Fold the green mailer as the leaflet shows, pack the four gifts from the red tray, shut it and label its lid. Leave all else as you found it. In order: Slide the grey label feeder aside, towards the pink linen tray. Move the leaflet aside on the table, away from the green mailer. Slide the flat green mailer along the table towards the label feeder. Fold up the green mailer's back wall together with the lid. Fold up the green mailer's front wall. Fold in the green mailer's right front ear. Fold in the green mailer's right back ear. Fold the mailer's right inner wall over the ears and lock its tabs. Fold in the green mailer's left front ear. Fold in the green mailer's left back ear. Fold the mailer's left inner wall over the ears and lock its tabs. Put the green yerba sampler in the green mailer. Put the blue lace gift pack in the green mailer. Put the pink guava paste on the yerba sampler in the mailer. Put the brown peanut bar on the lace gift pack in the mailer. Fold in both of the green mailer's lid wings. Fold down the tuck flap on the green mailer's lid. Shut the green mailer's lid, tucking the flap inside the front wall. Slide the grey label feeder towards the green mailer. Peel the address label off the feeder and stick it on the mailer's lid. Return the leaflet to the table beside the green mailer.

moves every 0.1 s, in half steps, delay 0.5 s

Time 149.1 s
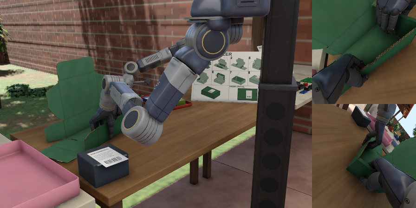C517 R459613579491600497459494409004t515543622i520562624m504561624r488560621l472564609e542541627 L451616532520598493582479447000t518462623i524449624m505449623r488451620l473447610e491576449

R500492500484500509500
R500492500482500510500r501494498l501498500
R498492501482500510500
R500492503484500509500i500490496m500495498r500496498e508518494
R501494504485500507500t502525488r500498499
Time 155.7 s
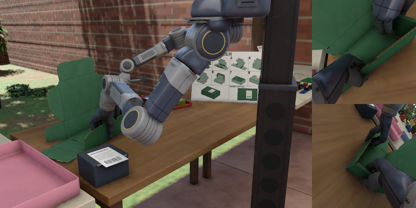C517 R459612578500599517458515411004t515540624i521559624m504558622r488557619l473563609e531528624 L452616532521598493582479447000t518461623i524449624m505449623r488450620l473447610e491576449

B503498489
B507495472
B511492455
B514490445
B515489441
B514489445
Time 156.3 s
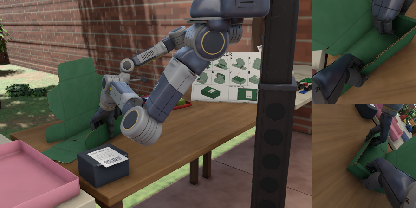C517 R459612578500599516458515410004t515540624i521559624m504558622r488557619l473563609e532528624 L452616531521597493582478447000t518461623i524449624m505449623r488450620l473447610e491576449

B511492457
R504500499 L506504498 B507495474
hold
hold
hold
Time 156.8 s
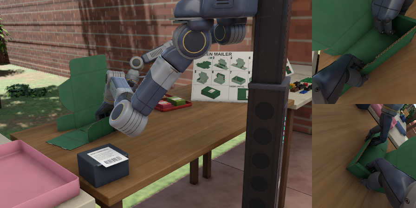C517 R468612602503599516444515419004t515540624i521559624m504558623r488558619l473563609e548528635 L454616558520597489572478434000t518462623i524449624m505449623r488451620l473447610e479576470

hold
hold
Li495515493
hold
Rt501529485r500498500
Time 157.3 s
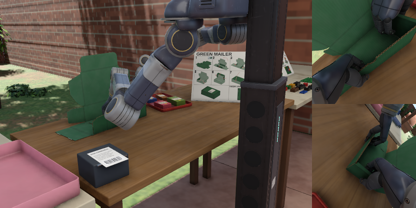C517 R475612615504599516437515424004t515540624i521559624m504558623r488558619l473563609e557528641 L457616572519597488566478428000t518461623i525448624m505449623r488451620l473447610e474576482

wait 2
R519498497500496500500 L525500495500496500500
R536498496500492500500 L550500491500492500500
R546498495500490500500 L565500490500490500500
R547498494500488500500 L566500489500488500500
R540498495500490500500e521496506 L559500489500490500500
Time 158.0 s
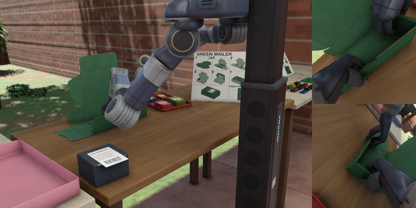C517 R475612615504599516437515424004t515540624i521559624m504558623r488558620l473563609e557528641 L457616572519597488566478428000t518462623i525449624m505449623r488451620l473447610e474576482

R533500496500492500500 L549500490499492498500
R520500496 L530500493
R509500498502498499500 L513500497
R502498499 L504500499500500500500
hold
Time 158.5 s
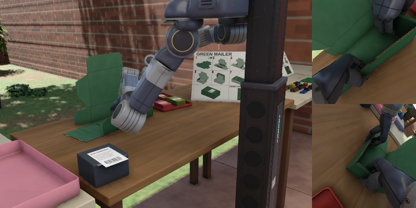C517 R485612614502599516444515419004t515540624i521559624m504558623r488558620l473563609e566527643 L470616570519598490573479434000t518462623i525449624m505449623r488450620l473447610e482582481

hold
Rt501523490i500494498m500494498 Lt500479491i495513494m500503499
Rt500508497i500498499m500498499r500499500 Lt500492497i498504498m500501499r500501500
Rt500499500i500501500m500501500r500501500l500501500 Lt500501500i500499500m500499500r500499500l500499500
Rt500498500i500502500m500502500r500502500l500502500 Lt500502500i501498500m500498500r500498500l500497500
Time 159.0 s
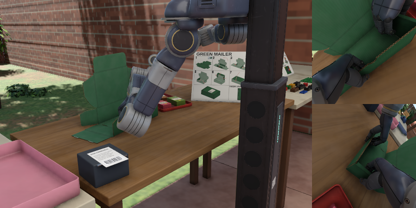C517 R489612614502599516447515417004t515540624i521559624m504558623r488558620l473563609e568527644 L475616569519598490575479437000t518462623i525449624m505449623r488450620l473447610e483583481

R502500499500500500500t500497499i500503500m500503500r500504500l500504500 Lt500503500i502497500m500497500r500496500l500496500
Rt500497499i500504500m500504500r500505500l500505500 Lt500503500i502495500m500496500r500495500l500495500
Rt500483500i500513501m500514502r500513501l500512500 Lt498513500i500486500m500487501r500483501l500487500
Rt500476500i500521501m500520502r500521502l499518501 Lt498520501i498474501m500478502r500480501l499481500
Rt500476500i500521501m500517502l499519500 Lt498526501i496464500m500475502r500476501l500476501
Rt500485500i500512500m500512501r500513501l500511500 Lt499527501i496457498m499468502r500475501l500472497
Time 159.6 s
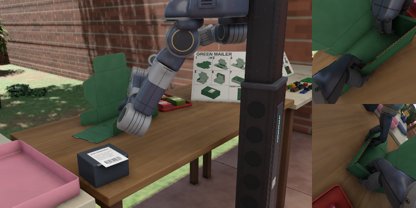C517 R489612614502599516446515417009t515537624i521561624m504560623r488560620l473565609e568527644 L475616569520598490574478437002t518464623i525447624m505447623r488449621l473445610e483583481

Ri500504500 Lt499527499i492448491m499461499r500470500l500477495
Lt499520498i492454489m499463498r500478501l501484494
Lt500512498i493466487m500466495r500483499l500489495
Rr500501500 Li500499500m500469495r499484498l500493497
Lt500502500i503512508m500473495r499483496l499495498
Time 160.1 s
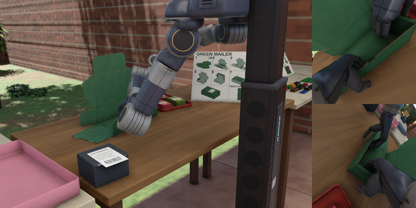C517 R489612614502599516446515417054t515513624i521583625m504580625r488581622l472586609e568527644 L476615569519598490574479436046t516487625i522425624m505427624r488424622l472421611e483583481

Li504515509m501478496r499484496
Li504513507m501483498r500493498
Li503508504m501489500r500503501
Lm501490499r500507502
Lm501496501
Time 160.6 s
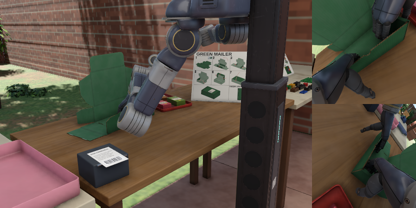C517 R489612614502599516446515417061t515509624i521585625m504584625r488585622l473587609e567527644 L475614569517598491575481436096t515512623i516377615m503391621r488397622l472397603e483583481

R500494500497500500500 L502514496m501501502r500503501
R500460503486500499500 L506500495500502497500m501504503e496500495
R501428504476498499500 L510486494504502502500m501507504e499500490
R496414495478500505500 L512472495507502505500m500510505
R483420477488506513500e517480504 L509462495506502508500m500513503
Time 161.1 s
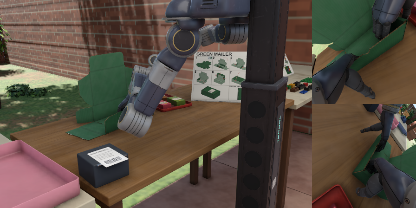C517 R489612614502599516446515417061t515509624i521585625m504584625r488585622l473587609e567527644 L475614569516598492575483436096t515512623i521394624m504376620r487392621l472396602e484583481

R456454445500512518500e487476500 L506448495505500506500m499511501
R434490422508516519500e452480493 L503432495505500506500m500508500
R436514424509514516500e437486488 L501422486504506505500
R451524442509512514500e444488487 L501422467503516503500m500501500
R476544468e461512488 L504452434498532501500
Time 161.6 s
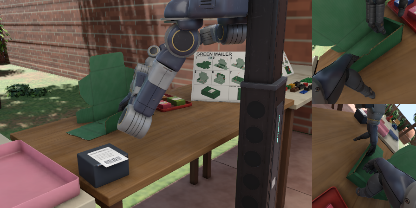C517 R487596612498600501445500416061t515509624i521585625m504584625r488585622l473587609e573525645 L477609569512599497575489434096t515512623i521394624m504386625r487393622l472396602e484583479

R494558487 L505484404493546501500
R502560496 L498498389490550498500
R502552499 L490500386489550499500e539488391
R502534499 L480500386489550499500e533474396
R500514500 L473500387487550498500
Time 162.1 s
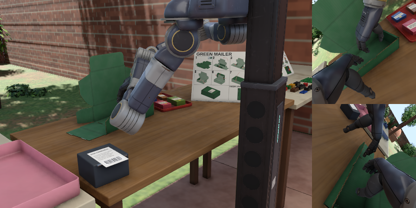C517 R472599597486599509436498423061t515509624i521585625m504584625r488585622l473587609e560522642 L477591561507600498566494425096t515512623i521394624m504394625r487393622l472396602e479580476

L465498391487548498500
L459496396489544499500
L462494414490534498500
L468494438492526499500
L477496457493520501500
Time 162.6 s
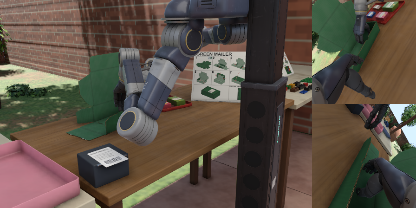C517 R472611597486599509436498423061t515509624i521585625m504584625r488585622l473587609e559530641 L474591533504599487529486405096t515512623i521394624m504394625r487393622l472396602e488578452

L483496467494514500500
L490496482
L496498493
hold
hold
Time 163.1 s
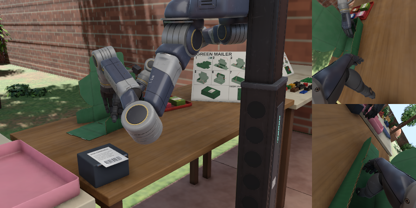C517 R472611597486599509436498423061t515509624i521585625m504584625r488585622l473587609e559530641 L463590509499597477495477403096t515512623i521394624m504394625r487393622l472396602e493568436

L503500500
hold
L503500500500502500500
hold
R503498500
R504498499
hold
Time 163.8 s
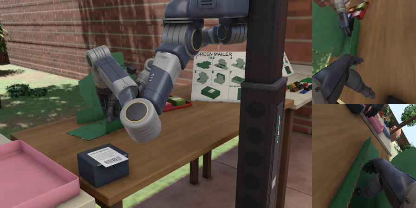C517 R472611597486599509436498423061t515509624i521585625m504584625r488585622l473587609e559530641 L462589506499597476492476403096t515512623i521394624m504394625r487393622l472396602e492567435

hold
hold
Lt515510496i502493497m500485496r498486494l497493495
Lt514517492i502494497l496495497
Lt514516492i502494497m500485495r498486494l495495497
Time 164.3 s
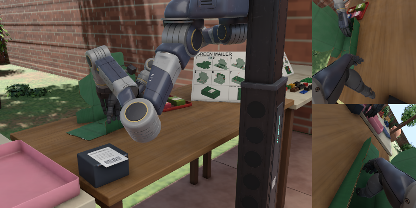C517 R472611597486599509436498423061t515509624i521585625m504584625r488585622l473587609e560530641 L462589506498597476491476403096t515512623i521394624m504394625r487393622l472396602e492567435

Lt512510494i502494498m500486494r498487492l496495496
Li501494497m500486493r498487492
Lt511501497i501494497m500486492r498487491l498496497
Lt514504494i501493496m500488492r499490492l499496497
Lt514503494i501491495m500491495r499492493l499496497
Li501491495m500494497l499496496
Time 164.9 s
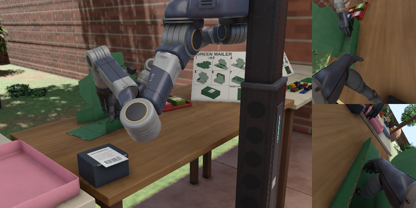C517 R472611597486599509436498423061t515509624i521585625m504584625r488585622l473587609e559530641 L462589506498597476491476403096t532528616i523390623m504375620r485376614l467389598e492567435

Lt510500497i501491494m500496498l499496496
Lt509500497i500493495m500495497r500499499
Lt509500496i500495496m500495496l498496496
Lt513502492m500495496l498496496
Lt513502491i501495496m501495496
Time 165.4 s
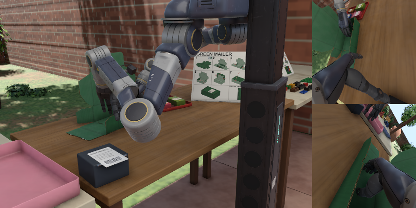C517 R472611597486599509436498423061t515509624i521585625m504584625r488585622l473587609e559530641 L462589506498597476491476403096t551529610i525378616m504357610r483359602l465385594e492567435

Lt511500493i501495496l499497496
L503498500t512499492i501495496m500497498l499497496
Lt510499494i500495496l499497496
Lt509498494i500495496
Lt510498491i500495495m500499498
